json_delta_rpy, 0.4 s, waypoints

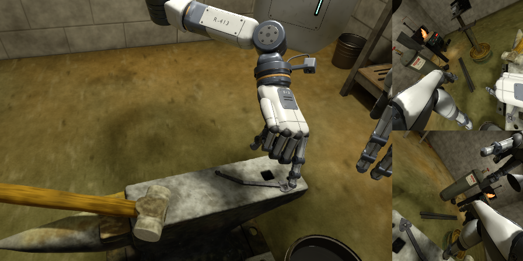R 481 89 131, 37 -2 -93, 62 75 23, 72, tips 15 -12 123, 15 105 124, 6 44 74, -10 40 66, -22 39 60. L 495 200 273, 0 0 -100, -100 0 0, 96, tips 15 12 123, 24 -105 124, 6 -106 125, -10 -41 66, -22 -39 60. Camera 850 93 539, -64 -29 -71, -47 88 6

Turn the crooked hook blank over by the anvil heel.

{"right": {"position": {"x": -30.6, "y": -10.5, "z": -16.0}, "rotation": {"roll": 1.2, "pitch": 20.3, "yaw": -20.7}, "grip": 0.74, "thumb": {"thumb_x": -0.2, "thumb_y": 0.3, "thumb_z": 0.1}, "index": {"index_x": 0.4, "index_y": 0.3, "index_z": 0.4}, "middle": {"middle_x": 0.0, "middle_y": 0.0, "middle_z": -0.1}, "ring": {"ring_x": -0.2, "ring_y": 0.4, "ring_z": 0.8}, "little": {"little_x": 0.3, "little_y": 0.5, "little_z": 0.3}}, "left": {"position": {"x": 0.0, "y": -0.1, "z": 0.1}, "thumb": {"thumb_x": 0.0, "thumb_y": -0.3, "thumb_z": 0.1}, "index": {"index_x": -0.8, "index_y": -0.3, "index_z": -0.1}, "middle": {"middle_x": 0.1, "middle_y": 0.0, "middle_z": 0.0}, "ring": {"ring_x": -0.1, "ring_y": 0.0, "ring_z": 0.0}, "little": {"little_x": 0.3, "little_y": -0.1, "little_z": -0.1}}}
